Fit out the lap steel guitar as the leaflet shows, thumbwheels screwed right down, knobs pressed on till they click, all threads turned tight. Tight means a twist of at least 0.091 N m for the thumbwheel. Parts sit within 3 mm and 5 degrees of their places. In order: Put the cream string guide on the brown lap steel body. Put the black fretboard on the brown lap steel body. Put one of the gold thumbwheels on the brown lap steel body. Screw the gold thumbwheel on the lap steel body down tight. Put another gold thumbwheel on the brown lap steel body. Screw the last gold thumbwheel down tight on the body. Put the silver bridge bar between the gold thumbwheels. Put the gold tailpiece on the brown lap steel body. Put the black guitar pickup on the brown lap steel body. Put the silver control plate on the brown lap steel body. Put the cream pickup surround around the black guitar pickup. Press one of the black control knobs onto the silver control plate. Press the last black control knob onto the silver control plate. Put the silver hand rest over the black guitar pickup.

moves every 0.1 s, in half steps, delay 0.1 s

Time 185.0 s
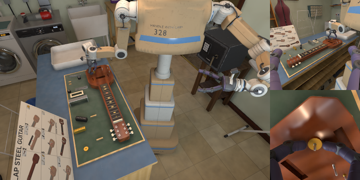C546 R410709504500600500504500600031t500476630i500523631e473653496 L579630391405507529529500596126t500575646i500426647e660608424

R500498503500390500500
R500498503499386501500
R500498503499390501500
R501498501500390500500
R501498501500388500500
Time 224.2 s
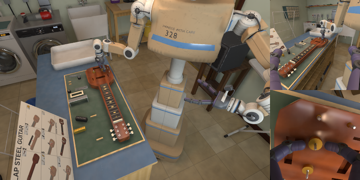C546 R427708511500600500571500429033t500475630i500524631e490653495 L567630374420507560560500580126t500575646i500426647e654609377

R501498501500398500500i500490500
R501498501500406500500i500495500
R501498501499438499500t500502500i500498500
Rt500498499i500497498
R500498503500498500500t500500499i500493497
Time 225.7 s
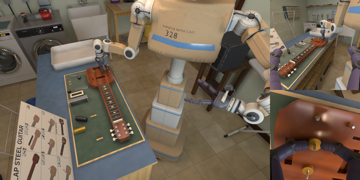C546 R427708511500600500538500408019t500481629i500517631e492653496 L567630374420507560560500580126t500575646i500426647e654609377

R500498503500604500500
R500498503500604500500
R500498503500602500500
R500498503500594500500t500503499i500492497
R501498504500558500500t500501500i500497499
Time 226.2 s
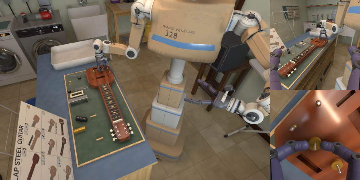C546 R427708511500600500447500415019t500481629i500517631e493653498 L567630374420507560560500580126t500575646i500426647e654609377

R501498504500514500500t500499500i500501500
R501500504500462500500t500497500i500504500
R501500501500422500500t500494500i500505500
R501500501500402500500i500507500
R501498501500398500500i500506500
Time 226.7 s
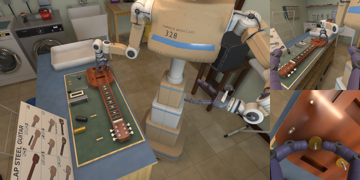C546 R427709511500600500467500406027t500477629i500521631e493653497 L567630374420507560560500580126t500575646i500426647e654609377

R501496501500398500500t500499501i500503500
R501496501500400500500
R501498501499398499500i500499500
R501498501499400499500
R501498501500398500500e493498496
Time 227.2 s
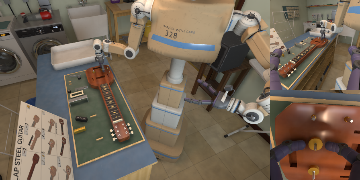C546 R427709511500600500557500418033t500475630i500525631e490653495 L567630374420507560560500580126t500575646i500426647e654609377

R501498501500398500500t500506500i500494500
R501498501500398500500t500501499i500498499
R501496501499404499500t500503499i500495498
R501498501499440499500t500503500i500495500
hold
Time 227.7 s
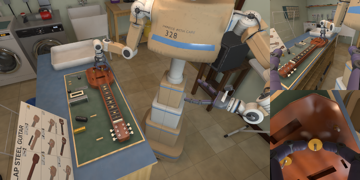C546 R427709511501600500600499493025t500478630i500520630e487652494 L567630374420507560560500580126t500575646i500426647e654609377

Ri500496501
R501496501t500503500i500501500
R501498501500508500500t500499499i500498499
R501498501500542500500t500501498i500495497
R501498501500580500500t500503497i500491496
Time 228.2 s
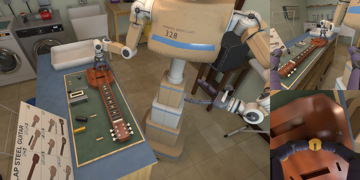C546 R427709511501600500600499491021t500481630i500518630e487652494 L567630374420507560560500580126t500575646i500426647e654609377

R501498501500598503500t500505498i500491496
R501498501501602501500t500504499
R500498503500602500500
R500498503500602500500t500505498i500490496
R500498503500602500500
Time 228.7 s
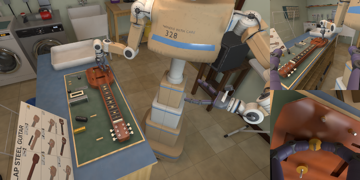C546 R427709511500600500555500416019t500482629i500518630e491653496 L567630374420507560560500580126t500575646i500426647e654609377

R500498503500602500500
R500498503500604500500
R500498503501600501500
R500498503501600501500
R500498503500596500500t500503499i500492497
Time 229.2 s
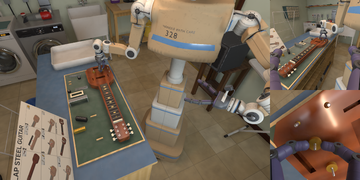C546 R427708511500600500464500407019t500482629i500517631e494654498 L567630374420507560560500580126t500575646i500426647e654609377

R500500503500560500500t500501500i500497499
R500500503500516500500t500499500i500501500
R500500503500460500500t500497500i500504500
R500500503500420500500t500494500i500506500
R501498501499402499500t500494500i500507500
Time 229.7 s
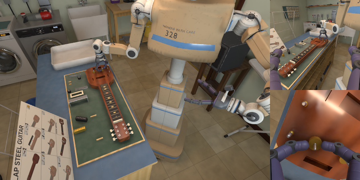C546 R427709511500600500450500413023t500480630i500520631e493654498 L567630374420507560560500580126t500575646i500426647e654609377

R501498501499398499500i500504500
R501498501500398500500t500499500
R501498501499398501500
R501496501500398500500
R501496501500400500500
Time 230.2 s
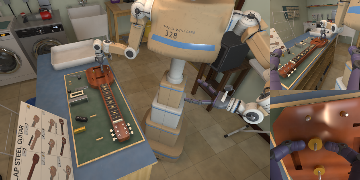C546 R427709511500600500541500409033t500475630i500525631e491653496 L567630374420507560560500580126t500575646i500426647e654609377

R501498501499398499500
R501498501499398499500t500506501i500494500
R501498501500400500500i500489500
R501498501500406500500t500505500i500495500
R503498503500440500500i500500499
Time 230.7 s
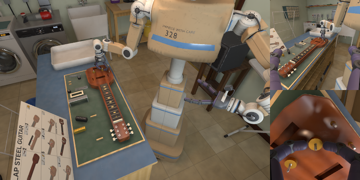C546 R427709511500600500598500479022t500480631i500519631e487652494 L567630374420507560560500580126t500575646i500426647e654609377

R500498503500478500500t500499499i500497498
R501498501t500501498i500493497
Ri500492497
R501496501500508500500t500500499i500495498
R500496503500544500500t500501500i500495499
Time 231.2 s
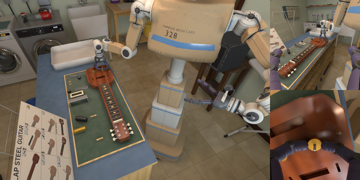C546 R427709511500600500600500496021t500480629i500518630e487652494 L567630374420507560560500580126t500575646i500426647e654609377

R500498503499580501500t500502499i500495498
R499498501499598501500i500494498
R499500501500602500500t500502500
R499500501500604500500
R499500501500604500500
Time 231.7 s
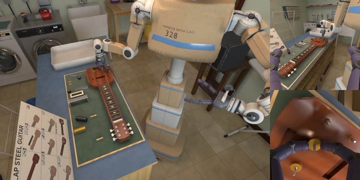C546 R427708511500600500569499428019t500481629i500517630e490653495 L567630374420507560560500580126t500575646i500426647e654609377

R499500501500602500500
R499500501500602500500
R500500503500602500500
R498500504500604500500
R498500504500604500500
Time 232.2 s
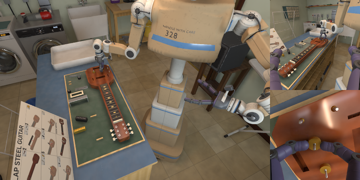C546 R427708511500600499483499401019t500481629i500517630e493653497 L567630374420507560560500580126t500575646i500426647e654609377

R500500503500598500500i500496499
R501502504500560500500t500501500i500499500
R501502504500516500500t500499500i500501500
R501502504500462500500t500496500i500503500
R500502503500420500500t500494500i500505500
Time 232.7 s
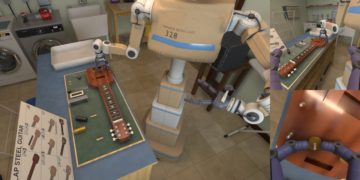C546 R427708511499600500437499422020t500481629i500517630e493654498 L567630374420507560560500580126t500575646i500426647e654609377

R501500501500402500500i500508501
R501498501500398500500
R501496501500398500500t500499501i500503501
R501496501500398500500i500501500
R501498501500400500500
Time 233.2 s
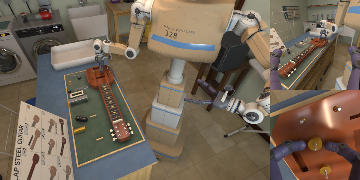C546 R427709511500600500523500403033t500475630i500525631e491653496 L567630374420507560560500580126t500575646i500426647e654609377

R501498501500400500500
R501498501500398500500e493498498
R503498503500398500500t500506500i500494500
R503498503500400500500i500489500
R501496501500404500500
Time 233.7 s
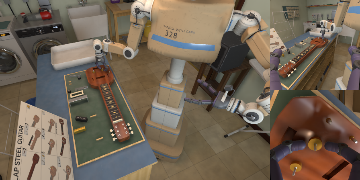C546 R427709511500600500592500461027t500478630i500522630e489652495 L567630374420507560560500580126t500575646i500426647e654609377

R501498501500440500500t500502500i500498500
R500498503500478500500t500499499i500498498
R500498503t500501498i500495497
Ri500494497
R501498501500508500500t500500499i500496498
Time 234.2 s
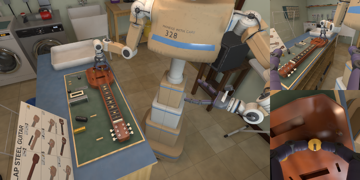C546 R427709511500600500600500497020t500480629i500517630e488652494 L567630374420507560560500580126t500575646i500426647e654609377

R500498503500544500500t500502500i500494498
R499498501500580500500t500503499i500493497
R499498501500600500500t500502500i500494498
R500498503500602500500t500502499i500493497
R500498503500602500500t500503499i500492496
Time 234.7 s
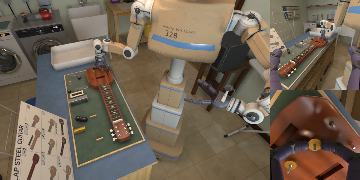C546 R427709511500600500582500442020t500481629i500518630e490653495 L567630374420507560560500580126t500575646i500426647e654608377

R499498501500602500500i500491496
R500498503500604500500t500504499i500490496
R500498503500604503500i500490495
R500498503501606501500i500489495
R500498503500606500500
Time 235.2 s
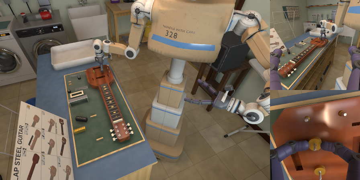C546 R427709511500600500502500400019t500482629i500518631e493653497 L567630374420507560560500580126t500575646i500426647e654609377

R500498503500602500500
R500500503500594500500i500492496
R500500503500562500500t500501500i500497499
R500500503499516501500t500499500i500501500
R500500503499462501500t500497500i500503500
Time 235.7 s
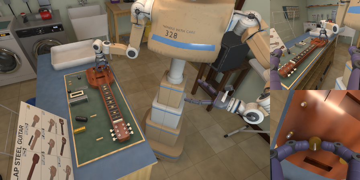C546 R427709511500600500434500425019t500481629i500517631e494653499 L567630374420507560560500580126t500575646i500426647e654609377

R500500503500420500500t500494501i500505500
R501498501500402500500i500507500
R501496501500396500500t500497500i500505500
R503498500500398500500
R501498501500400500500
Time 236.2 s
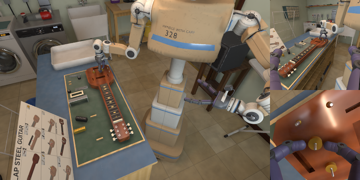C546 R427709511499600500504500400032t500476630i500524631e493653496 L567630374420507560560500580126t500575646i500426647e654609377

R501498501500398500500
R501498501500398500500
R501498501499398499500
R503498503500398497500t500506501i500494500
R503496503500398500500i500489500
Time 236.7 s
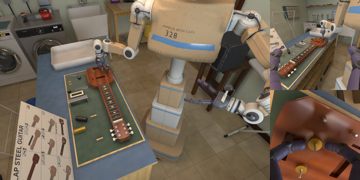C546 R427709511500600499584500445033t500475630i500525631e489653495 L567630374420507560560500580126t500575646i500426647e654609377

R501496501500406500500t500505500i500495500
R501498501500442500500i500494500
Rt500499499i500497498
Rt500501498i500493496
Rt500504497i500491494
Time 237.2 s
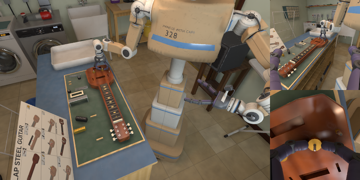C546 R427709511500600500600500497022t500480630i500518631e487652494 L567630374420507560560500580126t500575646i500426647e654609377

R499498501500508500500i500491496
R499498501500542500500
R499496501500580500500t500503499i500493498
R499498501500598500500i500492497
R499498501500604500500t500503499i500491496
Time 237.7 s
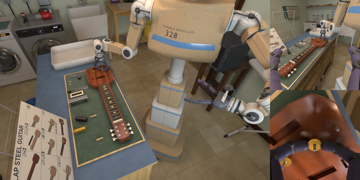C546 R427709511501600500591499459020t500481629i500517630e489652495 L567630374420507560560500580126t500575646i500426647e654608377

R500500503501604501500t500504499i500490496
R500500503501606501500i500490496
R500500503499604501500
R500500503499604501500
R500500503500604500500
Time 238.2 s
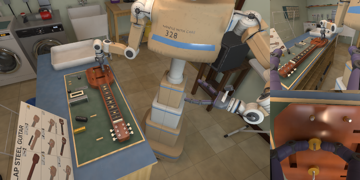C546 R427709511500600499521499402019t500481629i500517630e492653496 L567630374420507560560500580126t500575646i500426647e654609377

R500500503500604500500
R500500503500604500500
R500500503500598500500t500503499i500492497
R501500504500562500500t500501500i500497499
R501500504500516500500t500499500i500501500
